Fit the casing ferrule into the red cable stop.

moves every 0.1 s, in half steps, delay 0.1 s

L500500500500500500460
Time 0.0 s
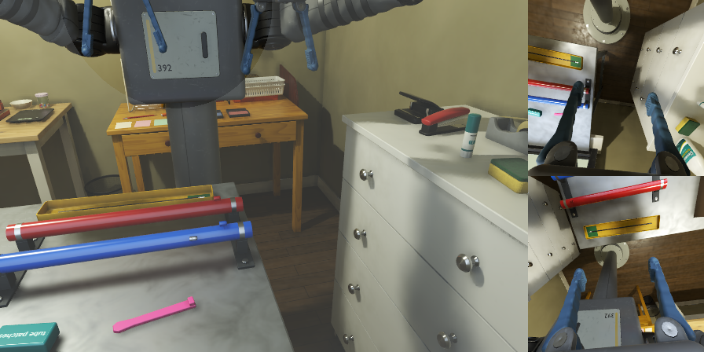C525 R433524438500600500403500477124e353479427 L508535441500600500597500523124e581493475

L490508498500492500460
L475518493500482500460
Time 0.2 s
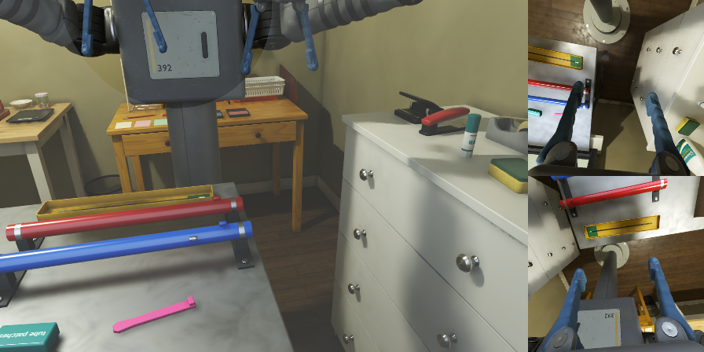C525 R433524438500600500403500477124e353479427 L508535441500600500597500523124e581493475

L454534487500466500500
L435548481500452500460
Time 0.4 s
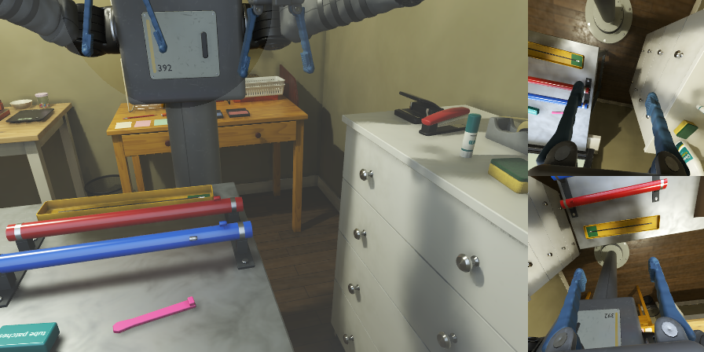C525 R433524438500600500403500477124e353479427 L505537440500600500595500530115e580493473

L419560478500438500460
L407568475500430500460
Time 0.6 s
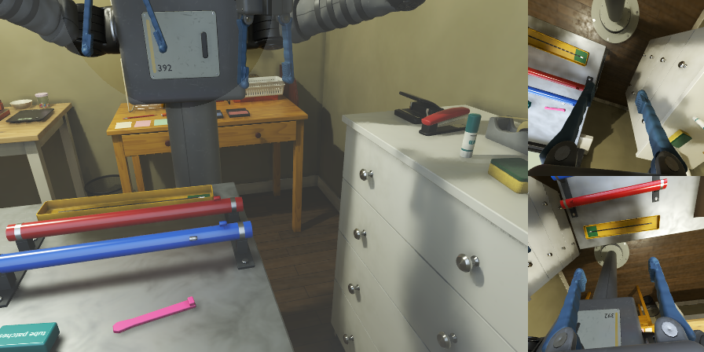C525 R433524438500600500403500477124e353479427 L499541438500600500590499545077e577495467

L399574474500424502460
L397576473498422502468
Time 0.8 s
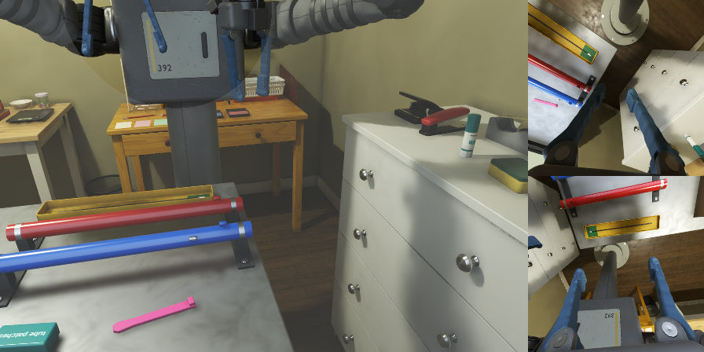C525 R433524438500600500403500477124e353479427 L491547436501600501577499563036e571499459

L397580473498422502500e416574422
L401584474498422502500e414580430
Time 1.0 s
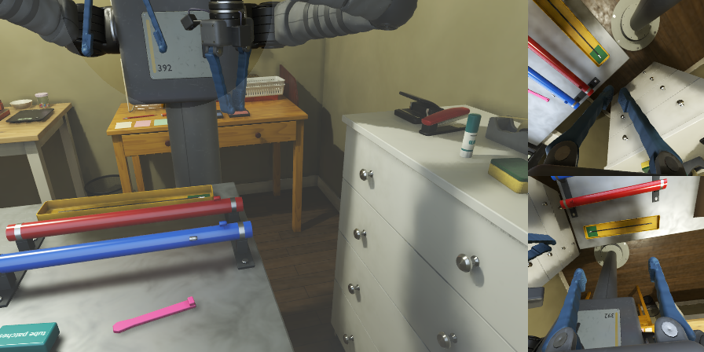C525 R433524438500600500403500477124e353479427 L482554433501600501560499580011e564504452

L407590475500422502500e418586443
L415598475498420500500e422588454
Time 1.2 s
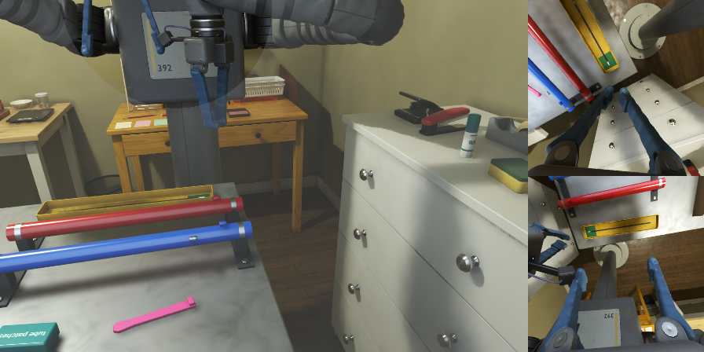C525 R432525438499600501402499479121e353479427 L473561431497600500541502591011e556511445

L427610477507418487500e404574450
L440602484505428487500e419568465
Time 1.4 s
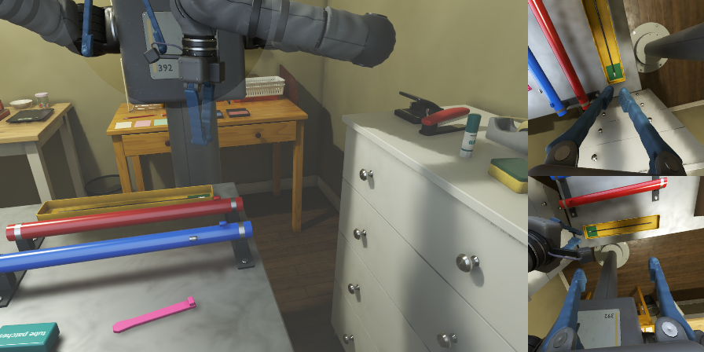C525 R434524438500600500403500478124e352479427 L466570429495600500517501598011e552521442

L461592490502440492500
L479584494499456496500
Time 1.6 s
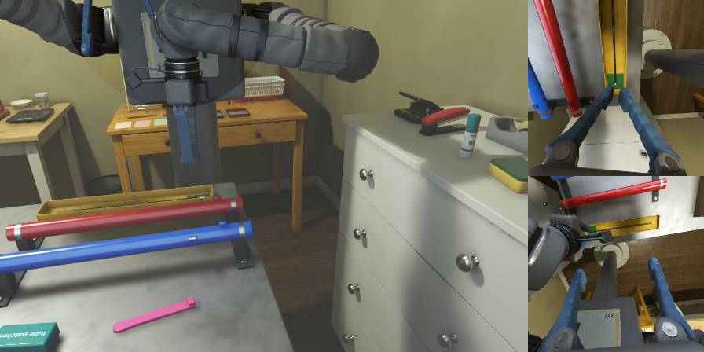C525 R433524438500600500403500477124e353479427 L460579428499600501496499600011e544527439

L489570496498472498500
L495556497
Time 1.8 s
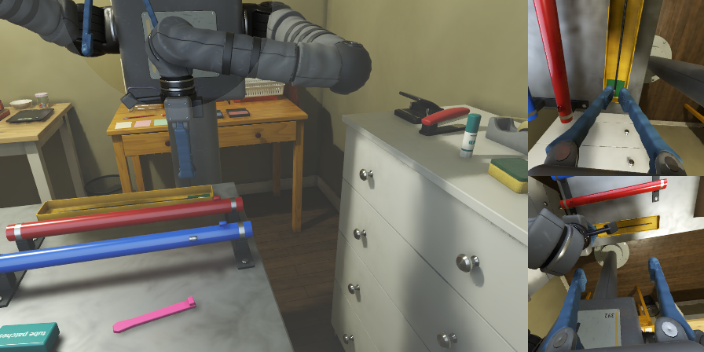C525 R433524438500600500403500477124e353479427 L459586427500600501483499599011e541533438

L498538500
hold
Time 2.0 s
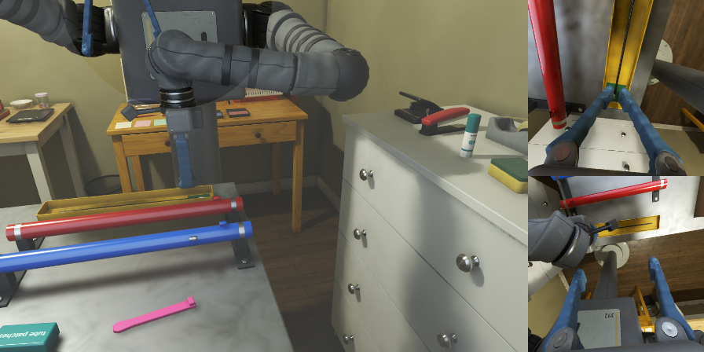C525 R433524438500600500403500477124e353479427 L458591427500600500480500598011e540536439

hold
hold
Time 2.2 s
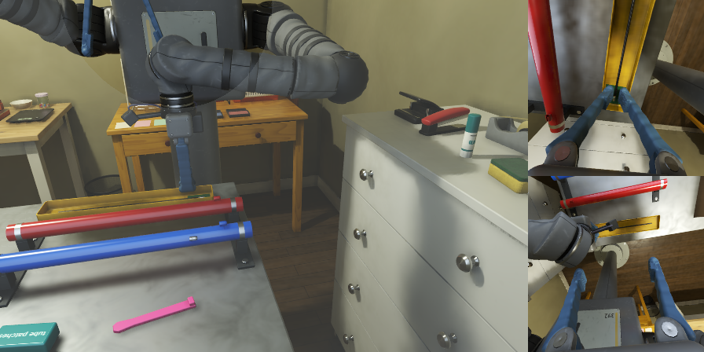C525 R433524438500600500403500477124e353479427 L458593427500600500480500598011e540538439

L500502500500500500503
L500508500500502500503
L500518500500502500503
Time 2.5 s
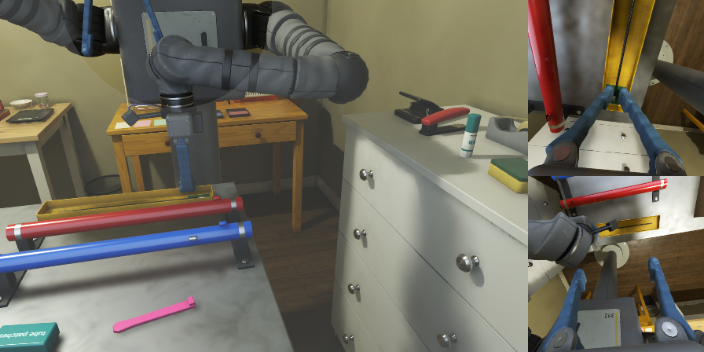C525 R433524438500600500403500477124e353479427 L458593427500600500480500598011e540538439

L500526500500502500503
L500528500500502500494
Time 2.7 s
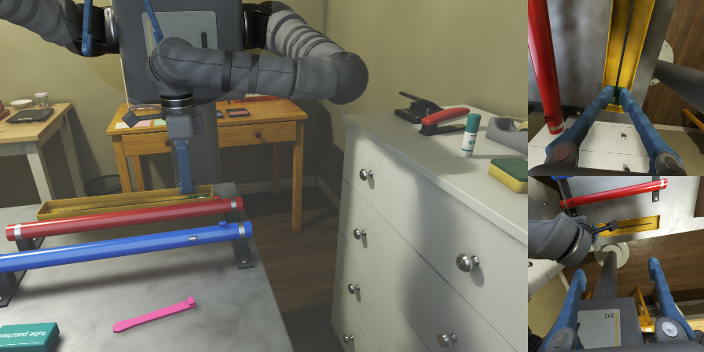C525 R433524438500600500403500477124e353479427 L458594427500600500480500598014e540538439

L500526500
L500522500
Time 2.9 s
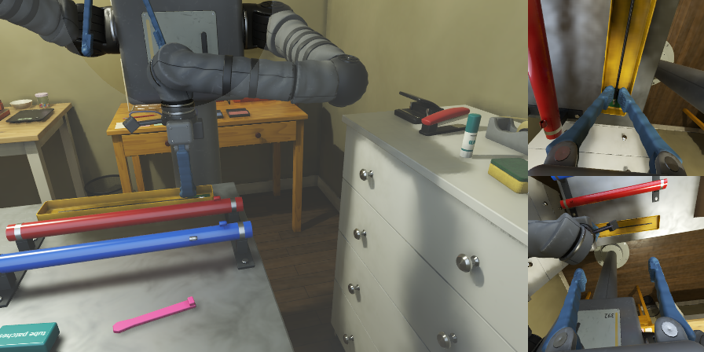C525 R433524438500600500403500477124e353479427 L458597427500600500481500598005e540540440

L500516500
L502512500
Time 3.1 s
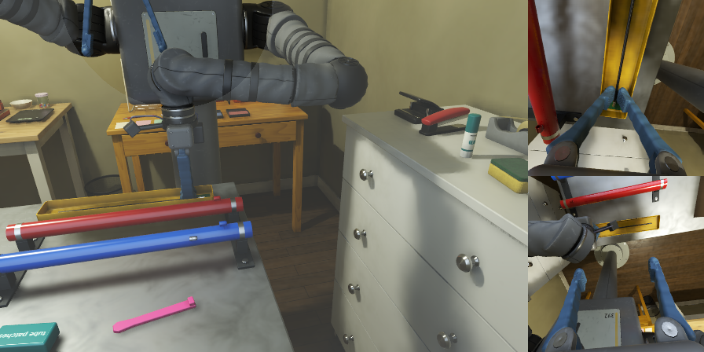C525 R433524438500600500403500477124e353479427 L458599427500600500481500598005e540541440

hold
hold
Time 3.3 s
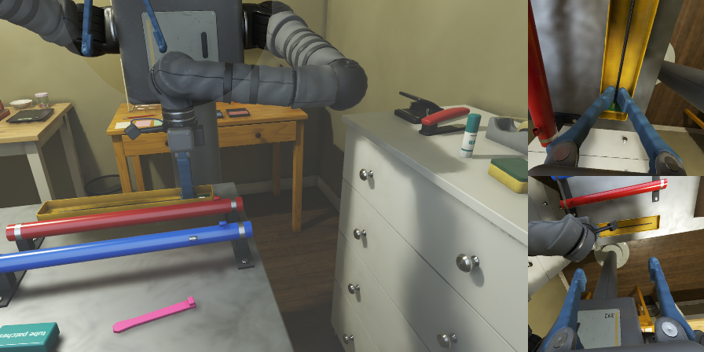C525 R433524438500600500403500477124e353479427 L458600427500600500481500598005e540542440

hold
L500502500500500500495
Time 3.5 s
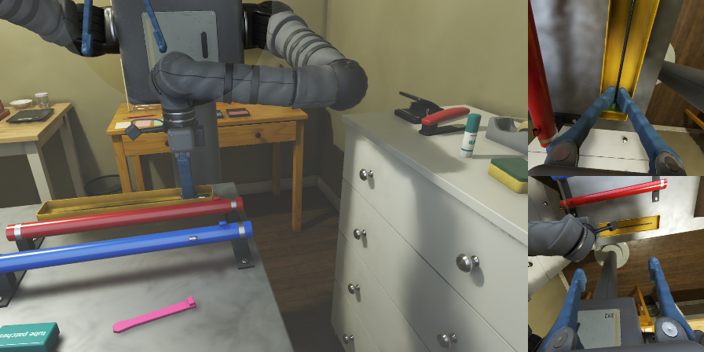C525 R433524438500600500403500477124e353479427 L458600427500600500481500598004e540542440

hold
hold
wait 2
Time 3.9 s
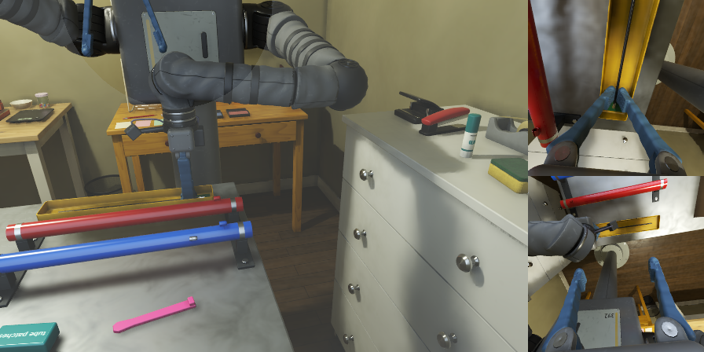C525 R433524438500600500403500477124e353479427 L458600427500600500481500598002e540542440

hold
hold
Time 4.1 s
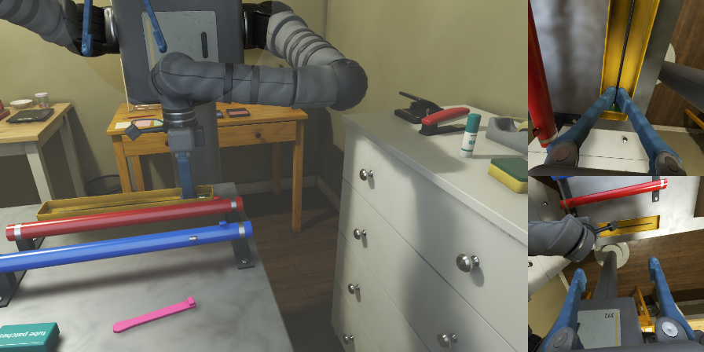C525 R433524438500600500403500477124e353479427 L458600427500600500481500598002e540542440

hold
L500486500e500498500
L500466500e499488496
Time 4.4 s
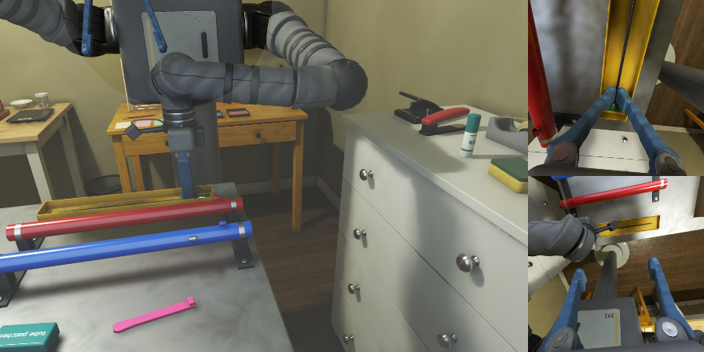C525 R433524438500600500403500477124e353479427 L458600427500600500481500598002e540542440

L500442500
L500426500
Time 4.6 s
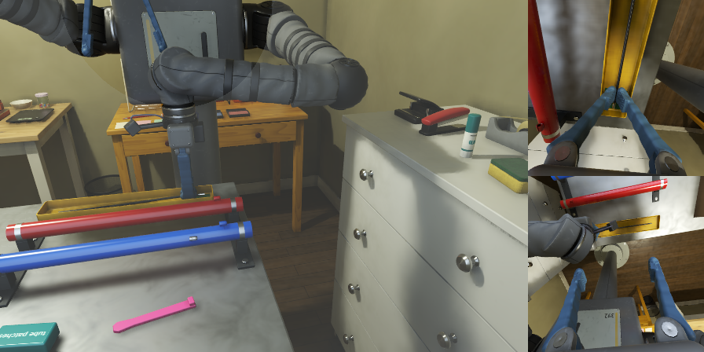C525 R433524438500600500403500477124e353479427 L458596427500600500481500598002e540541440

L500414498500498500500
L502408492
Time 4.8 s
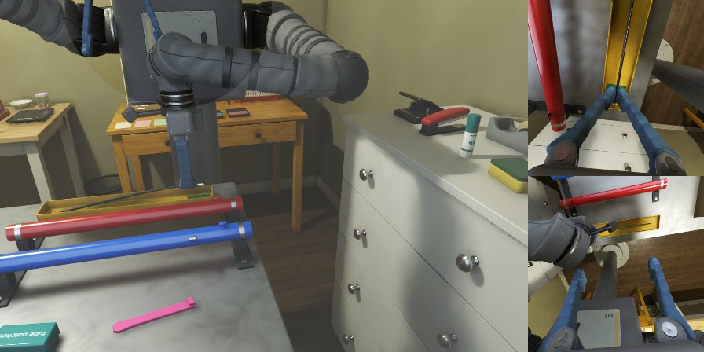C525 R433524438500600500403500477124e353479427 L458590427500600500481500598002e540537439

L506414473
L510428449502498500500
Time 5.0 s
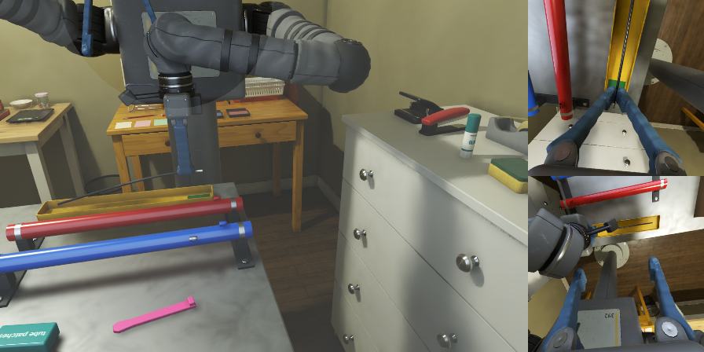C525 R433524438500600500403500477124e353479427 L458581426500600499480500598002e540532438

L515454425502496500500e497462495
L516478411500496500500e495478495
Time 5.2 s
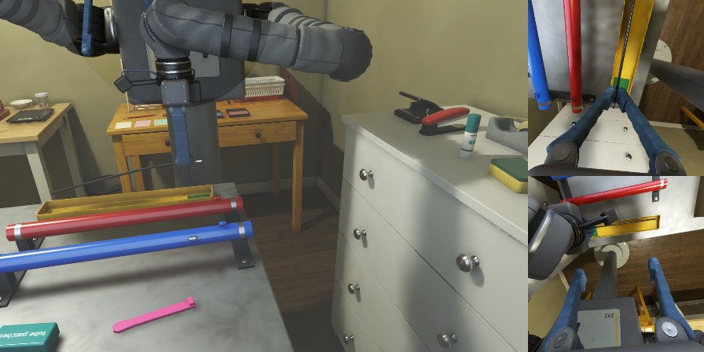C525 R433524438500600500403500477124e353479427 L459575421500600500480500598002e540526437

L519496406498496500500e493488496
L521508406
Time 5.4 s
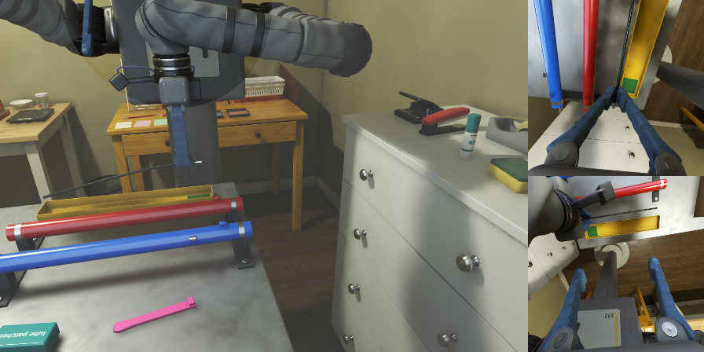C525 R433524438500600500403500477124e353479427 L461573413500600501478499598002e540524437

L520524420498498500500
L520540439
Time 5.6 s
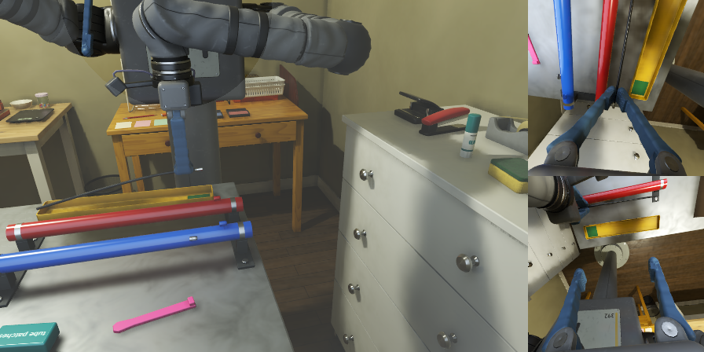C525 R433524438500600500403500477124e353479427 L463574405500600501478499597002e539523436

L517550465
L514550482
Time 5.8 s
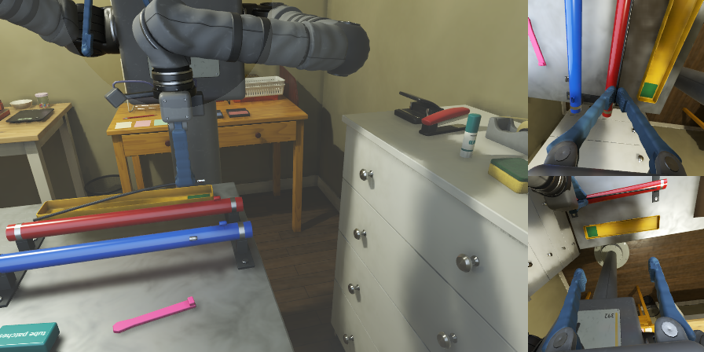C525 R433524438500600500403500477124e353479427 L464578400500600501477499597002e539524436

L509542494
L506532499
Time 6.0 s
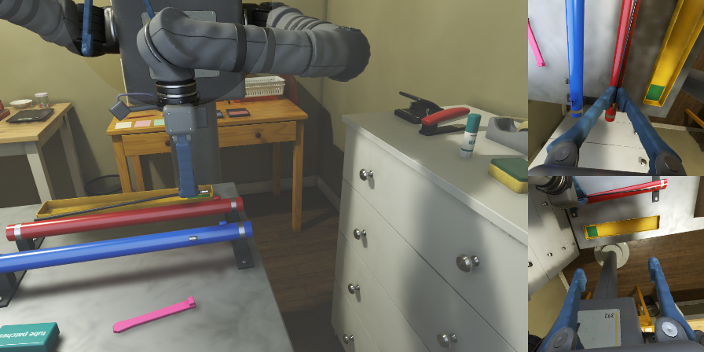C525 R433524438500600500403500477124e353479427 L466582399500600500477500597002e539526437

L504520501
hold
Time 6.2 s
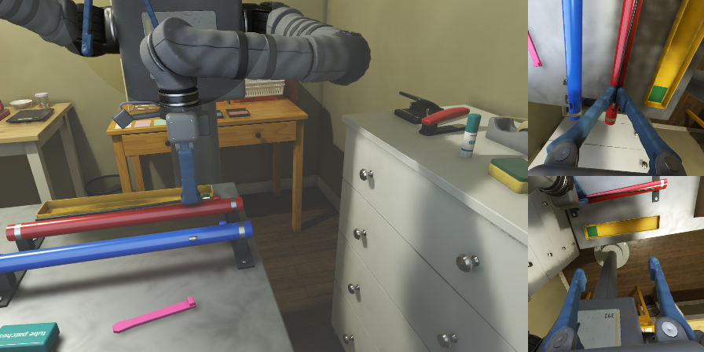C525 R433524438500600500403500477124e353479427 L466585399500600500477500597002e540528437

hold
hold
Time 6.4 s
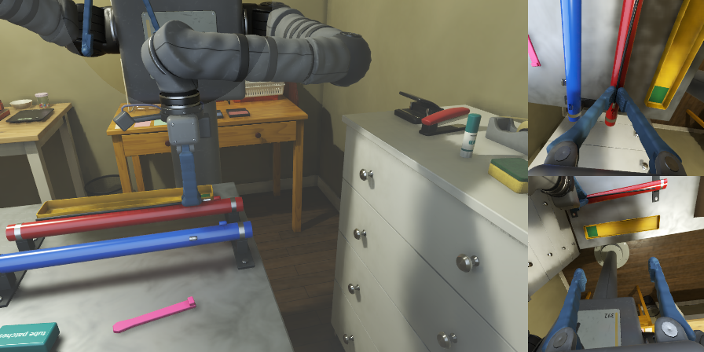C525 R433524438500600500403500477124e353479427 L466586399500600500477500597001e540529437

L504500501
L508498502
L510498502
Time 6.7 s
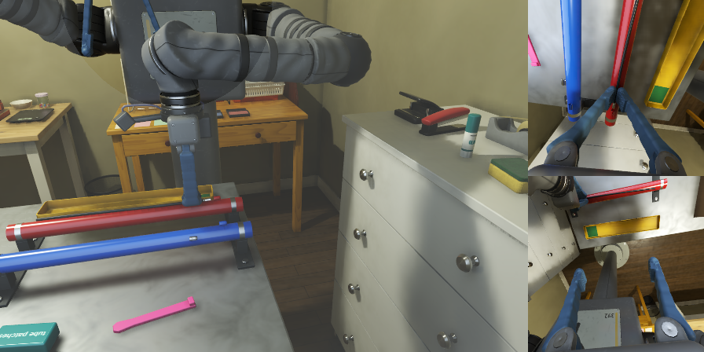C525 R433524438500600500403500477124e353479427 L467586399500600500477500597001e540529437

L510498502
L508500502
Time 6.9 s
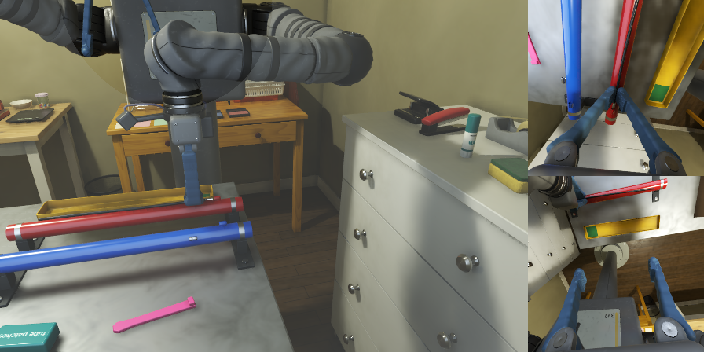C525 R433524438500600500403500477124e353479427 L467586399500600500477500597001e541528438

L506500501
hold
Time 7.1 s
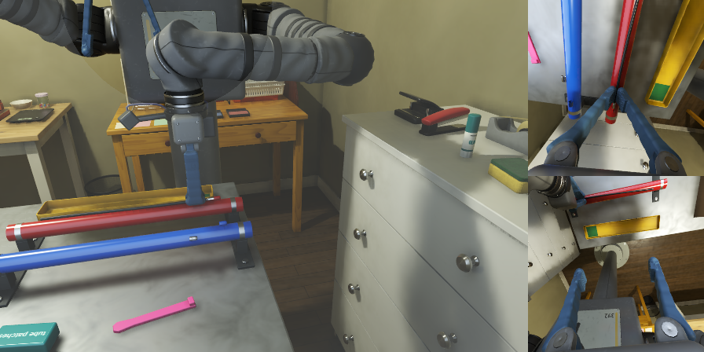C525 R433524438500600500403500477124e353479427 L468585399500600500477500597001e542528438

hold
hold
L504500503
